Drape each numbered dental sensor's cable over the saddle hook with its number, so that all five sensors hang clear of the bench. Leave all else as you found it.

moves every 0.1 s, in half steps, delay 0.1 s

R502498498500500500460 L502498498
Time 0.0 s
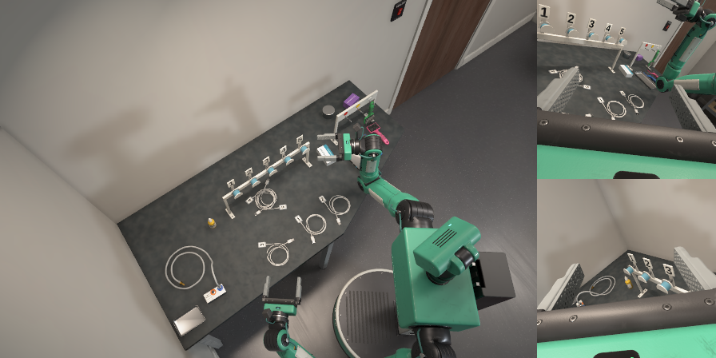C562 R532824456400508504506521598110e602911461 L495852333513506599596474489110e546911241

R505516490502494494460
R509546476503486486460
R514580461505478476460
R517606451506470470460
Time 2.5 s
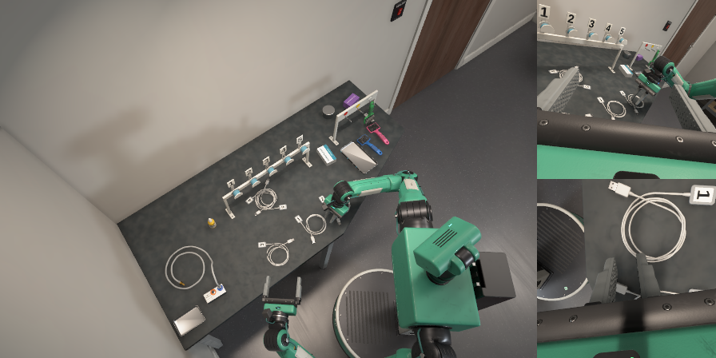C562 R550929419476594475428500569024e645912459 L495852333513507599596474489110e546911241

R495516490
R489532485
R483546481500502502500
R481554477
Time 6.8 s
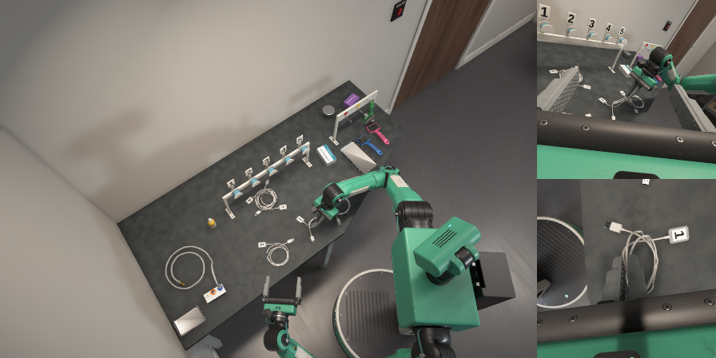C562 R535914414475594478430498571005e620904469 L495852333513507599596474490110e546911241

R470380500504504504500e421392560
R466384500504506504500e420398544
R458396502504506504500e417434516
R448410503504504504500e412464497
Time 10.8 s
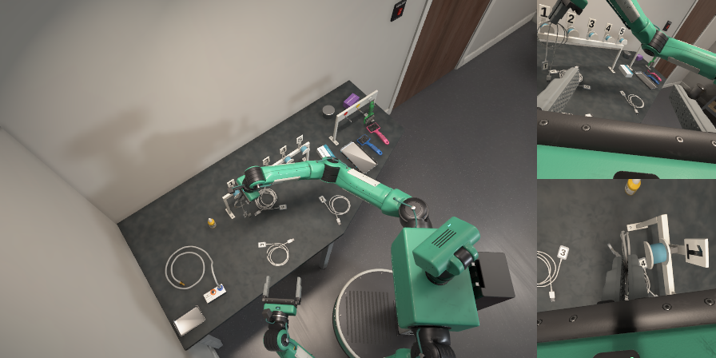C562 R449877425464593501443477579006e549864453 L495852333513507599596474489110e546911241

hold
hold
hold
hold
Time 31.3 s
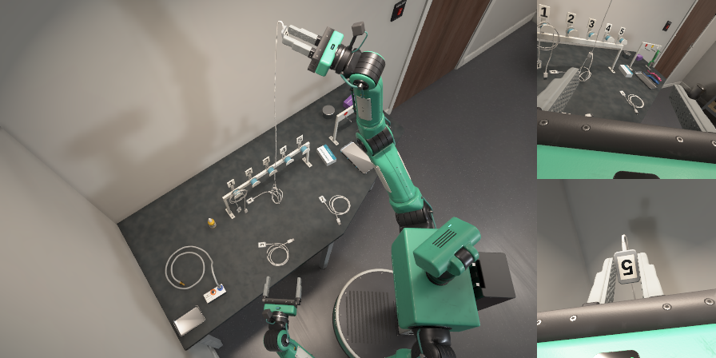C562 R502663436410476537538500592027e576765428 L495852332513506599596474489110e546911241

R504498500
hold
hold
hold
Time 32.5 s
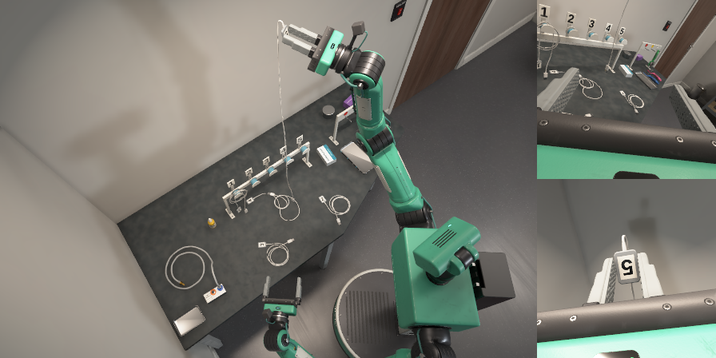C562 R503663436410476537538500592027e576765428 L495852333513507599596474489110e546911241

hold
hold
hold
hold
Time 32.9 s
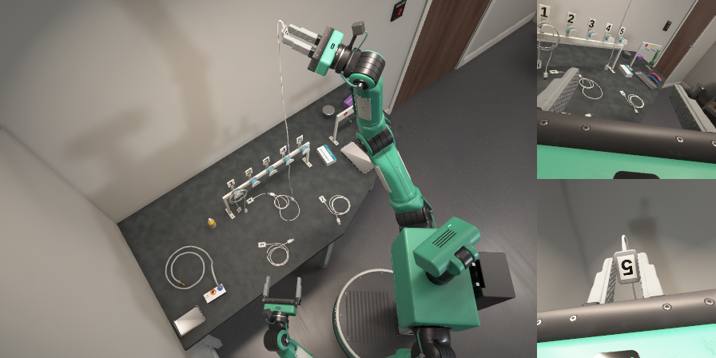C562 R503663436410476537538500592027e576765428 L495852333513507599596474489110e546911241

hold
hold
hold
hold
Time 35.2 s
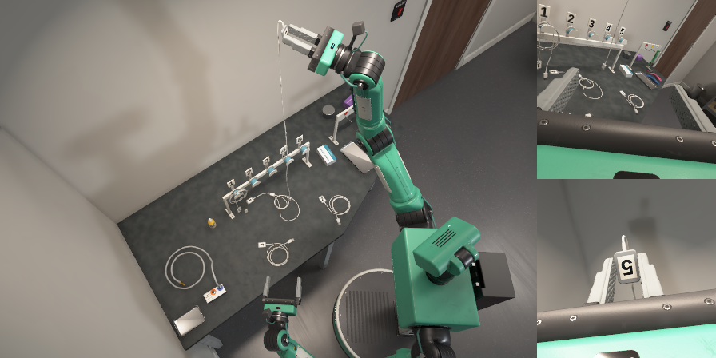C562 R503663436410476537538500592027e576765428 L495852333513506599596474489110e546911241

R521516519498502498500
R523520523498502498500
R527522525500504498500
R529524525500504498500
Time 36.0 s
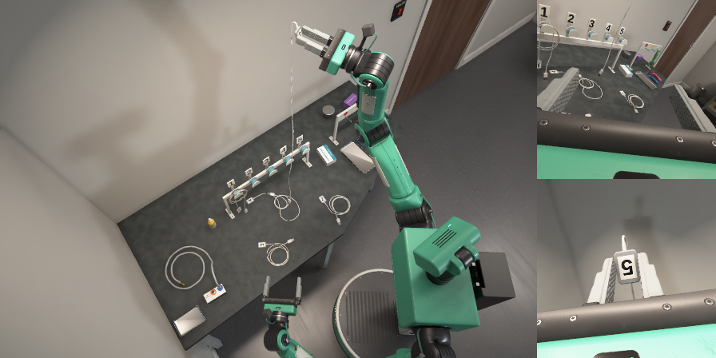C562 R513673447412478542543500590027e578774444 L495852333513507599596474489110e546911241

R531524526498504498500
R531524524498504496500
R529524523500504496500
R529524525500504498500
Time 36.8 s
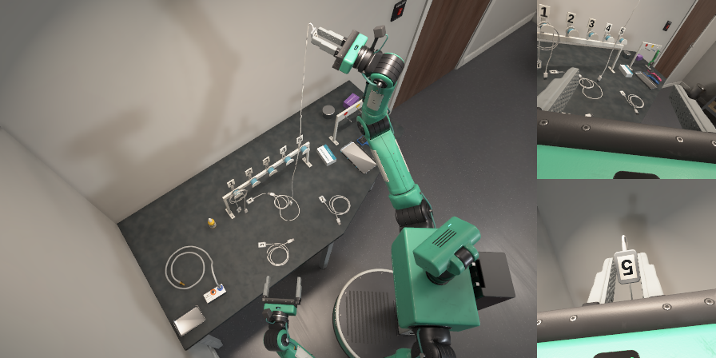C562 R524685459414482548548500587027e583783457 L495852333513507599596474489110e546911241

R529524525498504498500
R527526523498504498500
R523532519498504496500
R519540517
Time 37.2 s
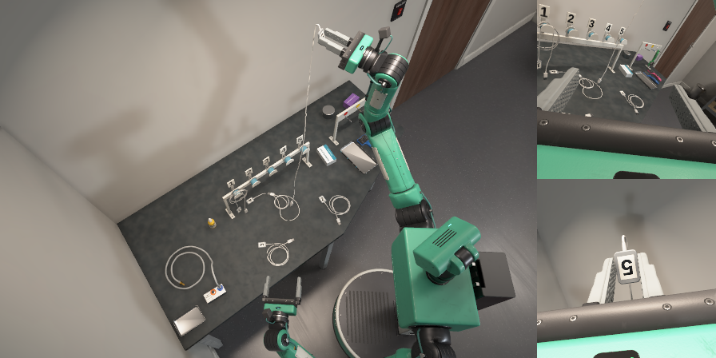C562 R529691464415484550551500586027e585788462 L495852333513507599596474489110e546911241

R513548513498502494500
R509558514496502494500
R505566510496500492500
R501574510496500492500
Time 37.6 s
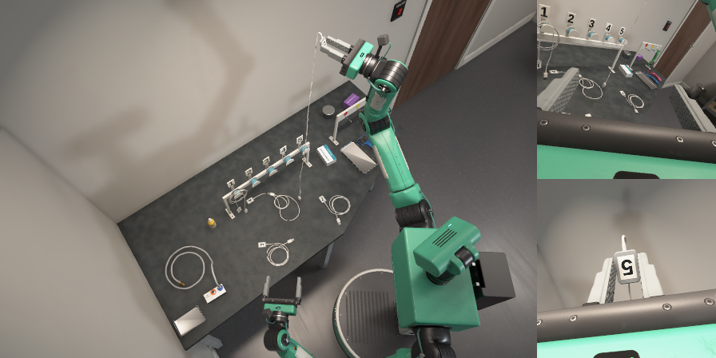C562 R531703468415489552552500585027e587796469 L495852333513507599596474489110e546911241

R497584510495500490500
R495590510493498490500
R495598510493498490500
R495602510493500488500
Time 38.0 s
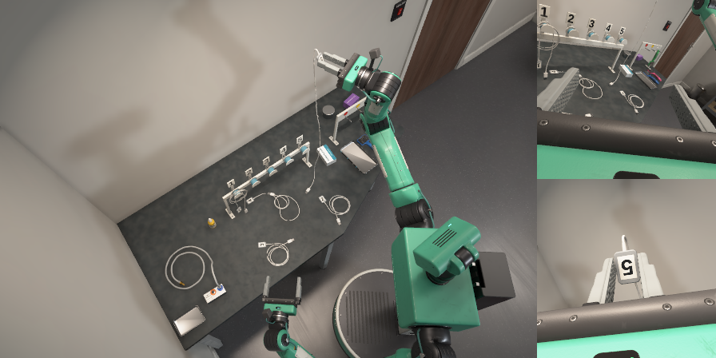C562 R529723471414496552552500586027e591809477 L495852333513507599596474489110e546911241

R495604510493500488500e536560532
R496604508493500488500e542558530
R498604504493498488500e548558528
R498604502493498488500e549554523
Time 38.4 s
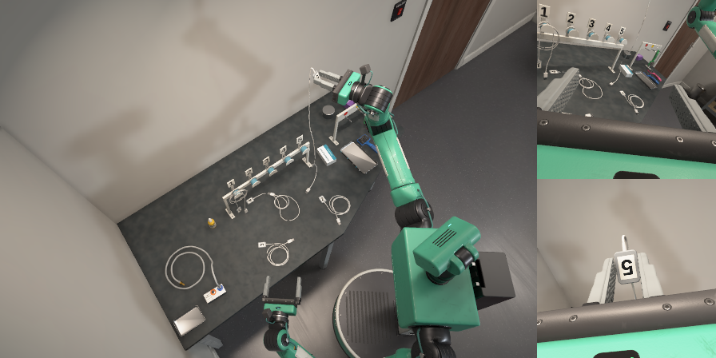C562 R528742473415504552552500585027e598819482 L495852333513507599596474489110e546911241

R500600502493500488500e549548519
R502590500493500490500
R502574498494500492500
R502558496496500492500
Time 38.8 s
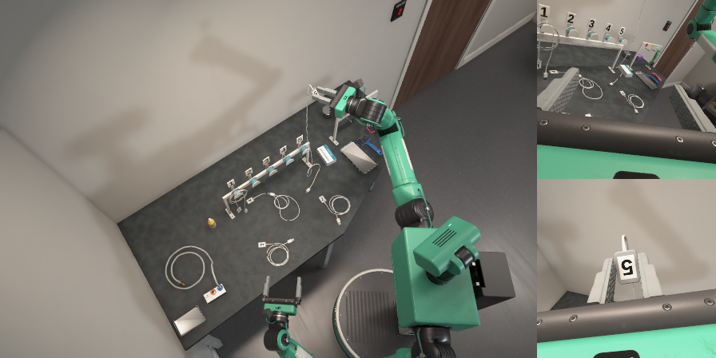C562 R528765474415513552552500585027e611832487 L495852333513507599596474489110e546911241

R502532496
hold
hold
hold
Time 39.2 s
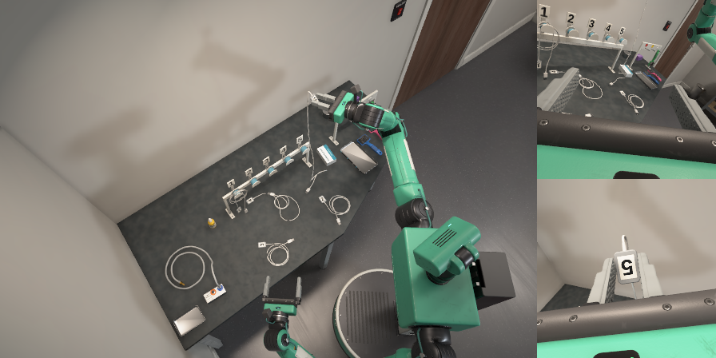C562 R527769474416515552552500585027e613833488 L495852333513507599596474489110e546911241

hold
hold
R502496498
hold
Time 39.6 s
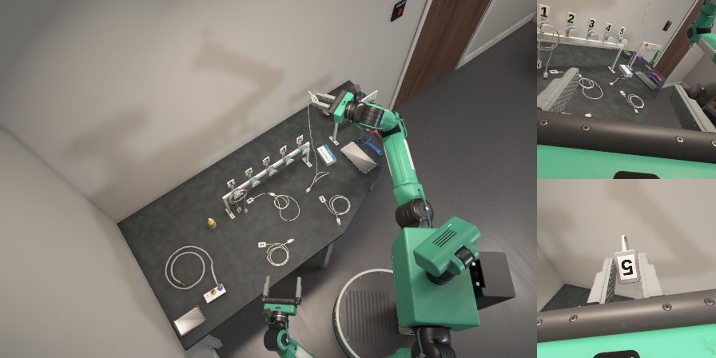C562 R527769474416516552552499585027e613833488 L495852333513507599596474489110e546911241

R502496498
hold
hold
hold
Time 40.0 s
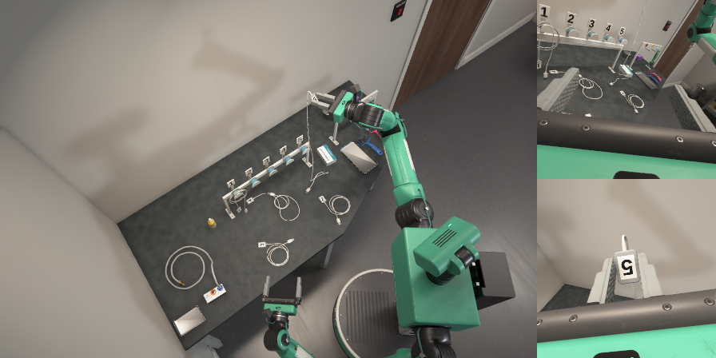C562 R527769474416515551552499585027e613833488 L495852333513507599596474489110e546911241

hold
hold
hold
hold
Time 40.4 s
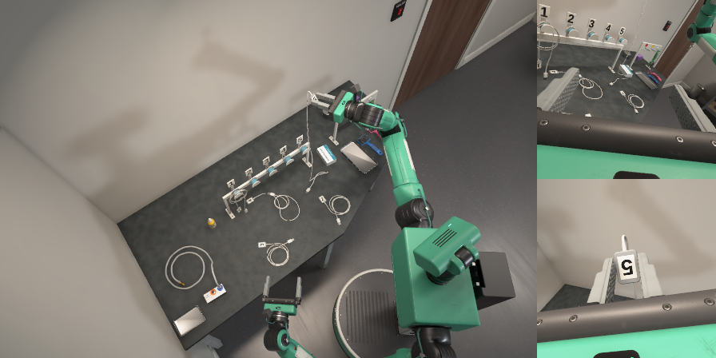C562 R527769474416515551552499585027e613833488 L495852333513507599596474489110e546911241

hold
hold
Re490508501
Re478512499
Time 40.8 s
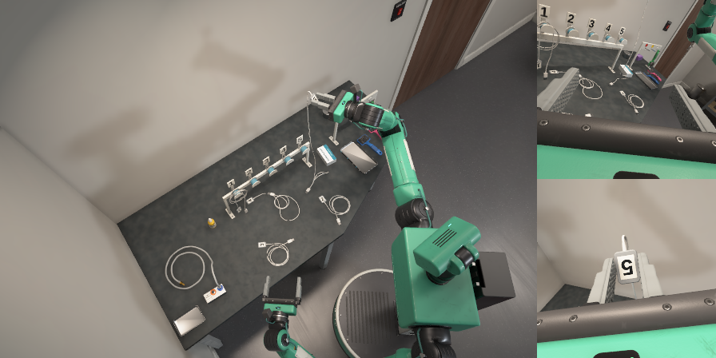C562 R527769474416515551552499585027e612834488 L495852333513507599596474489110e546911241

Re468516498
Re470516498
Re466516496
Re458520494
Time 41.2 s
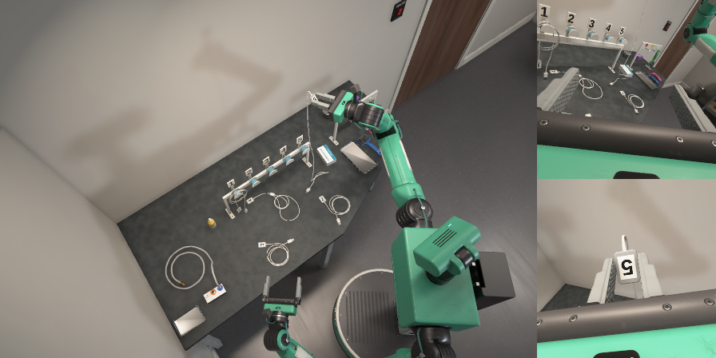C562 R527769474416515551552500586027e606837487 L495852333513507599596474489110e546911241

Re454522492
Re445524489
R502496496e433524483
Re425526478
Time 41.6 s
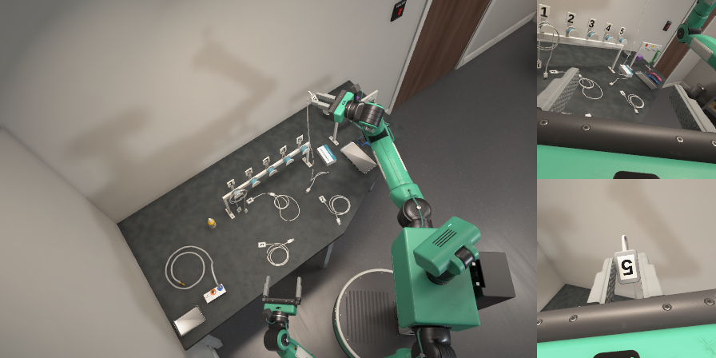C562 R527769474415515551552500586027e595841485 L495852333513507599596474489110e546911241

Re421526474
Re418526466 Le498502502
Re418522462
Re416522456
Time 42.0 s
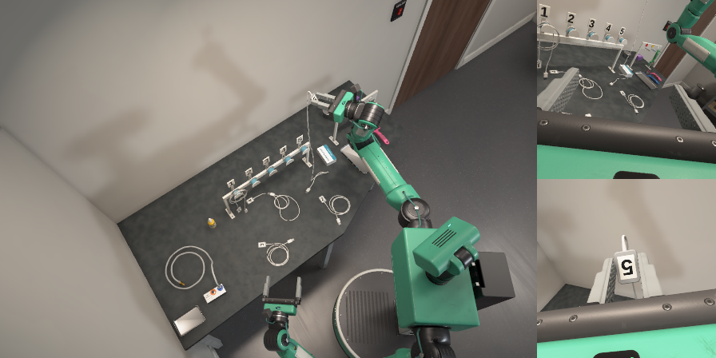C562 R527769474415516551551500586027e579847478 L495852333513507599596474489110e546911241

Re430514460
hold
hold
hold
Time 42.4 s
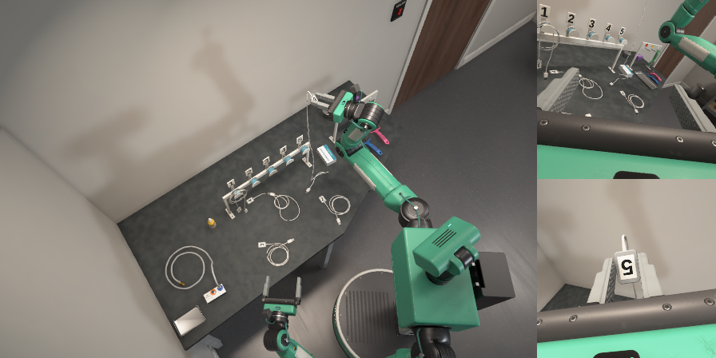C562 R527769474416516551552500585027e570848473 L495852333513507599596474489110e546911241

hold
R502498496
R502508496500500498500
R502530496498500494500e523520513
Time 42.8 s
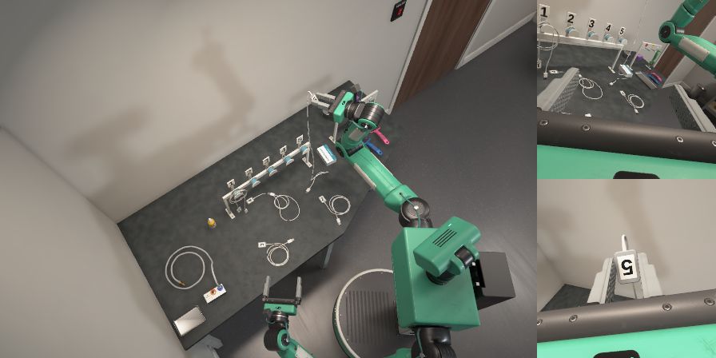C562 R527770474416516551552499586027e570849474 L495852333513507599596474489110e546911241

R504552496494500492500e547530526
R504572496491500488500e568532533
R504586496491498484500e584534536
R502596494489498483500e604528539
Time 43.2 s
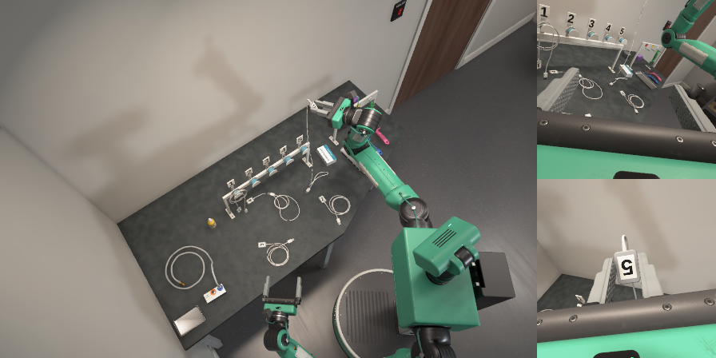C562 R527784474417525550552500585027e584855480 L495852333513507599596474489110e546911241

R502602492489500483500e614524536
R504600492489500483500e606518527
R504598494489498483500e575528512
R502600496489498483500e554538503
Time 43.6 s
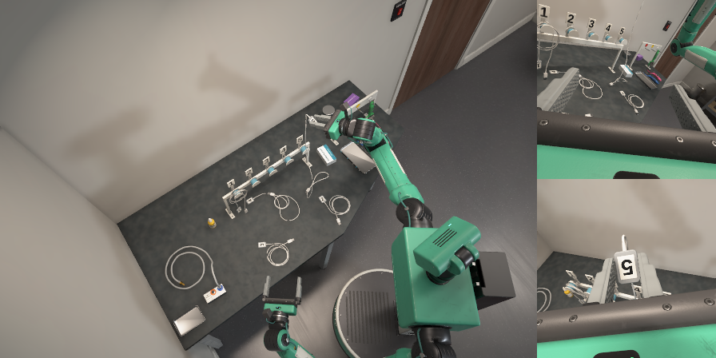C562 R528806473421539548552500586027e605861486 L495852333513507599596474489110e546911241

R498600498489500483500e546536500
R498600498489500483500e550532499
R502594500491500482500e540538496
R502594502491500484500e530546490
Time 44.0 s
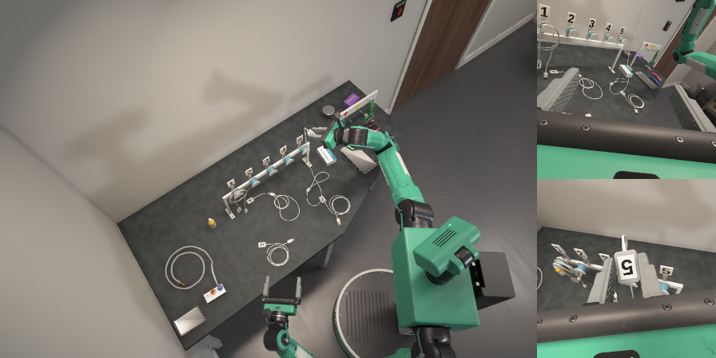C562 R527827473426552544551500586027e614870485 L495852333513507599596474489110e546911241

R500592502491500484500e530544490
R500584500493500486500e519542487
R502574500493500486500e511542485
R502562500493502490500e507538486
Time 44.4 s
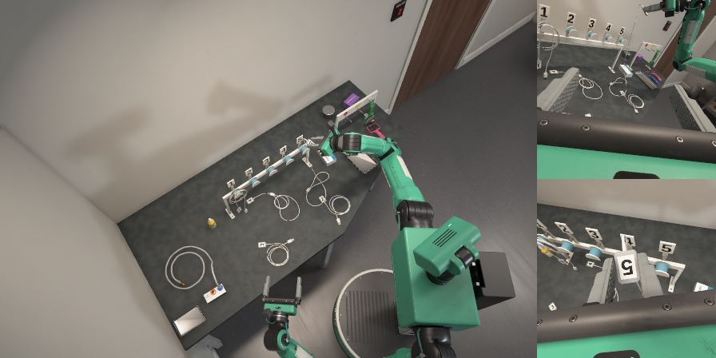C562 R527845474432561541551500586027e618880482 L495852333513507599596474489110e546911241

R502544500496502492500
R502522498498500496500
R502504498
hold
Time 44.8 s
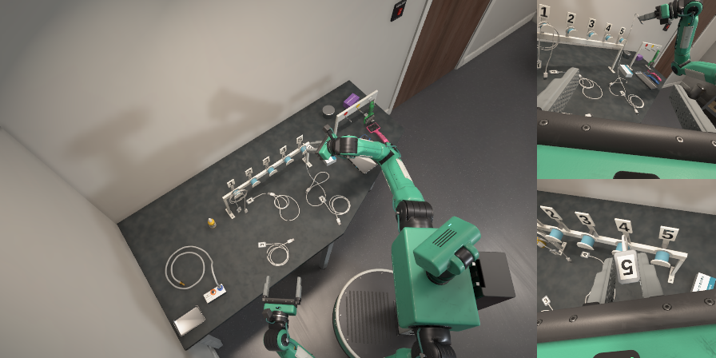C562 R526852474435564540552500586027e619883481 L495852333513507599596474489110e546911241

hold
hold
hold
hold
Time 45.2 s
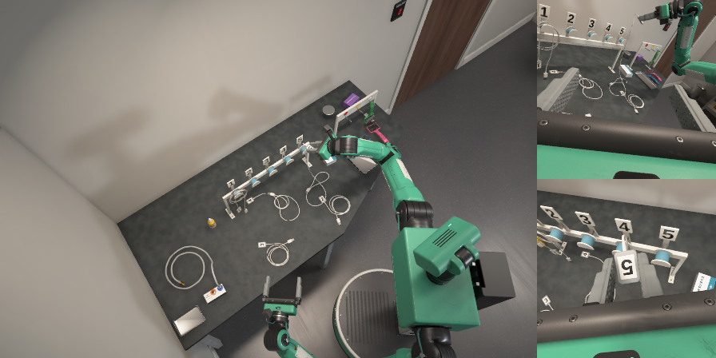C562 R526852474434564540552500586027e619883481 L495852333513507599596474489110e546911241

hold
hold
hold
R490496509
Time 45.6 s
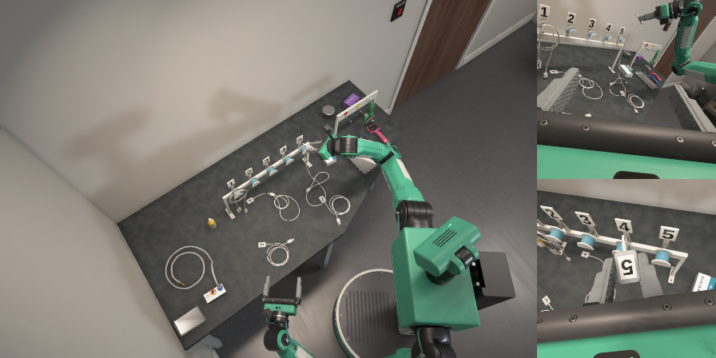C562 R526852474434564540552500586027e619883481 L495852333513507599596474489110e546911241

R479496519
R470496532
R466496538
R468496542500498502500
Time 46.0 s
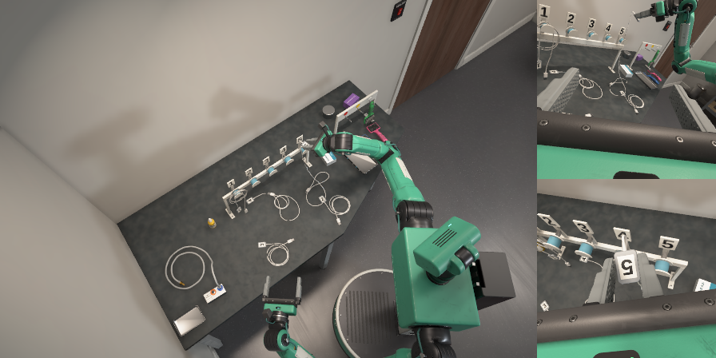C562 R520851480435565539552500586027e619880482 L495852333513507599596474489110e546911241

R478498543500496502500
R496502542502496500500
R514504539502494500500
R530504534500494500500
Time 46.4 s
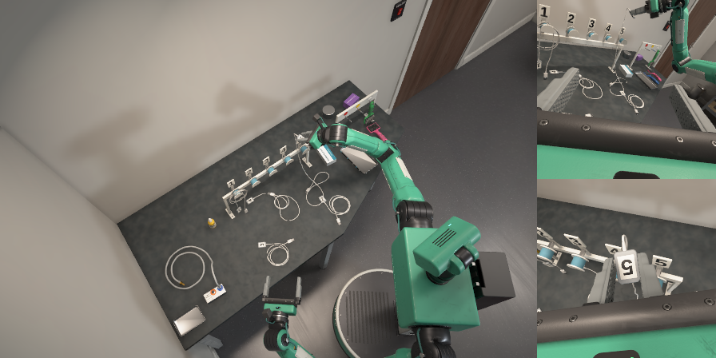C562 R518852490433564537548500587027e619882481 L495852333513507599596474489110e546911241

R542504532500494500500
R546508530502494500500
R546512528502494502500
R545514526502494502500
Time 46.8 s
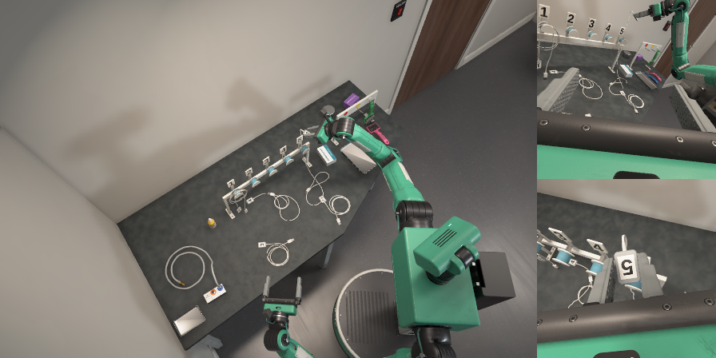C562 R526854497431564534544500590027e623891477 L495852333513507599596474489110e546911241

R545516526500492502500
R539514520500494500500
R531510514500496500500
R518504507502498500500
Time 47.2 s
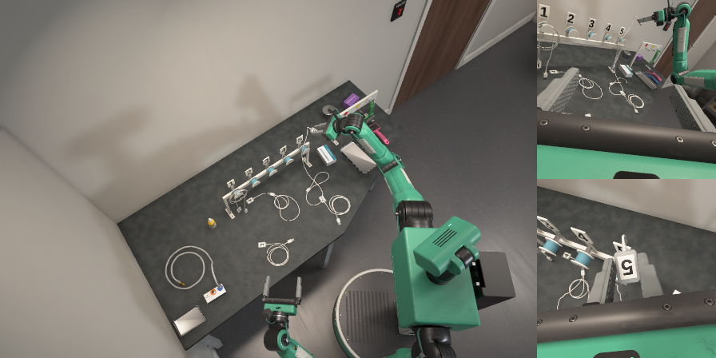C562 R534857501429563531540500592027e625897474 L495852333513507599596474489110e546911241

hold
R502496498
hold
R504498500
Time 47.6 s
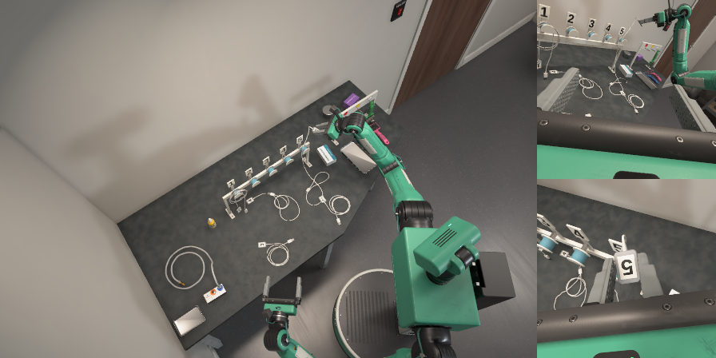C562 R535858502429563531539500592027e626899473 L495852333513507599596474489110e546911241

R514504507500498502500
R527514517500496504500
R539524524502496506500
R546532528502496506500
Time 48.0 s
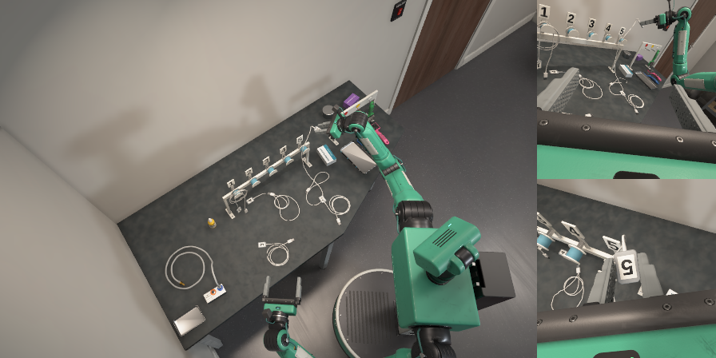C562 R538860504427562529538500593027e627901471 L495852333513507599596474489110e546911241

R546540530502496506500
R542544528504496506500
R537550524504494506500
R533552520502494506500
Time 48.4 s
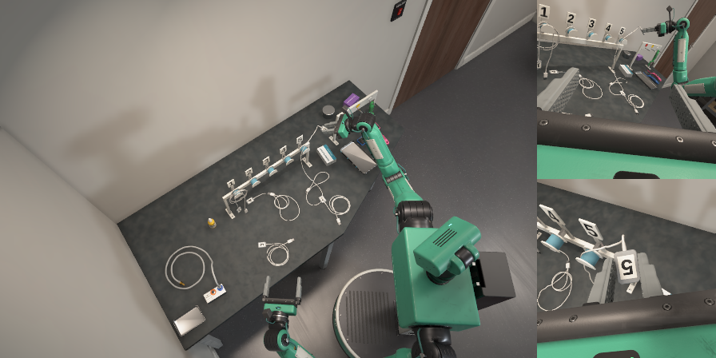C562 R548871511423557528533500594027e633913461 L495852333513507599596474489110e546911241

R529556517502496506500
R525560513502498506500e511542451
R520562509502498508500e507544448
R514562503502500508500e507540448
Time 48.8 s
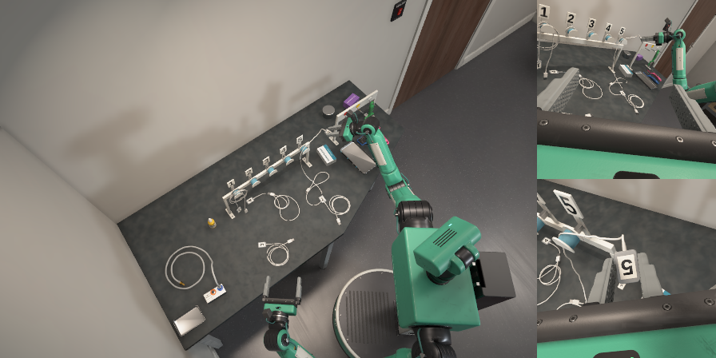C562 R552882514420554526531500595027e636920453 L495852333513507599596474489110e546911241

R510566499502504506500e507540444
R504566496502506506500
R497564490504506506500
R491564486504508506500
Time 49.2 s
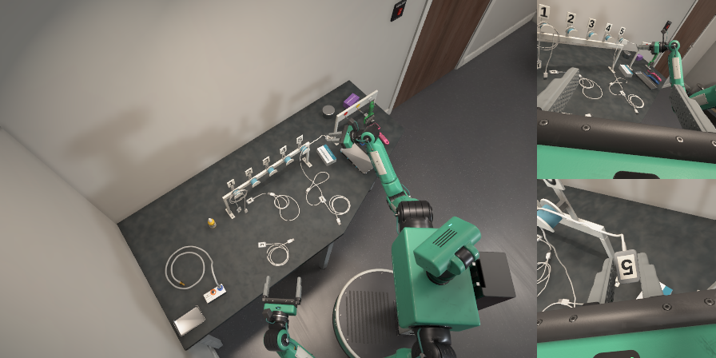C562 R553896515418549529533500594027e638928441 L495852333513507599596474489110e546911241

R485562481502508508500
R481558477502508508500e482534433
R475554473502508508500
R470550472504508508500
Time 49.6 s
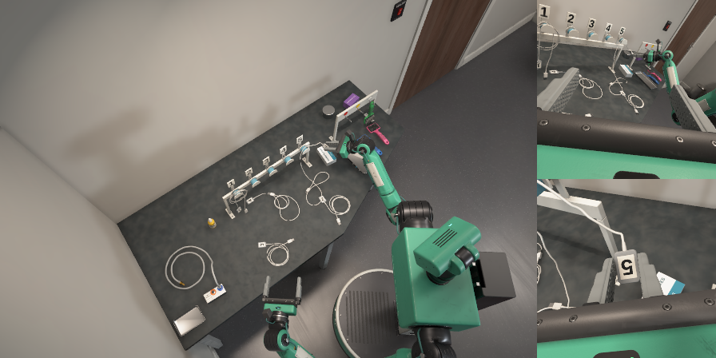C562 R549910510417543536539500592027e635937425 L495852333513507599596474489110e546911241

R468542472504506506500
R468534472502506506500
R468528470502506506500
R468524470502506506500
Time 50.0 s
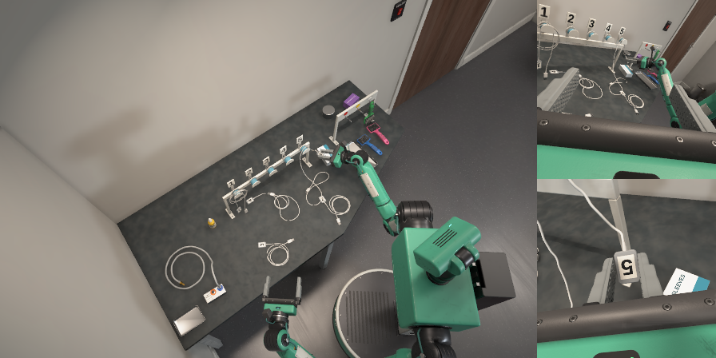C562 R542919505417539540544500590027e631941413 L495852333513507599596474489110e546911241

R466518470502506504500
R466516470502506504500
R471510473502506504500
R477508479502504504500
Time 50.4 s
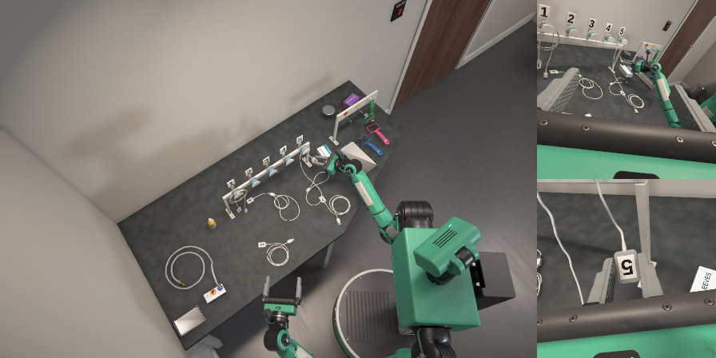C562 R535923499418536545548500588027e626943404 L495852333513507599596474489110e546911241

R487504489
hold
R502498498
hold
hold
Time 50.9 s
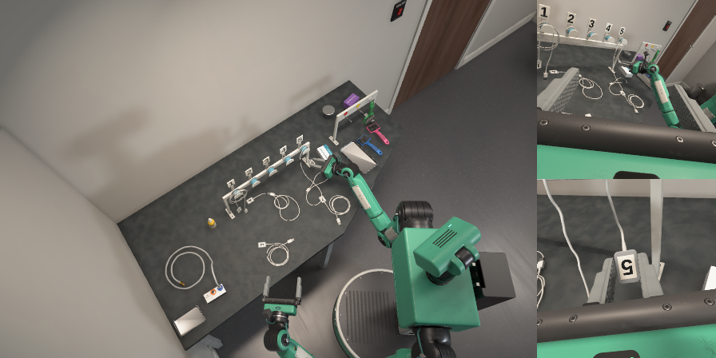C562 R533923497418534545548500588027e625943402 L495852333513507599596474489110e546911241

hold
hold
R502498500500500500515
hold
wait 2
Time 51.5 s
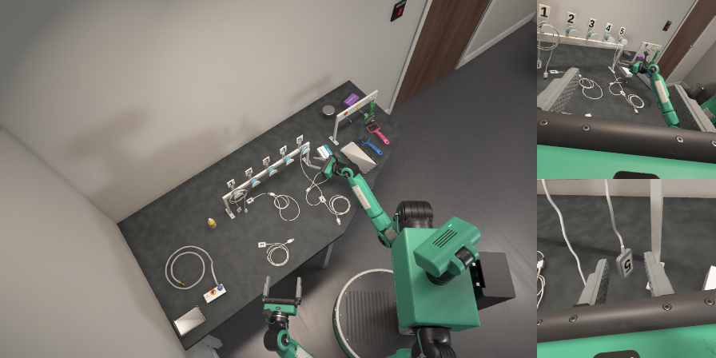C562 R533923497418535545548500588042e625943403 L495852333513507599596474489110e546911241

R504496498
R516492491
R529484480
R536470468496498496500e511502487
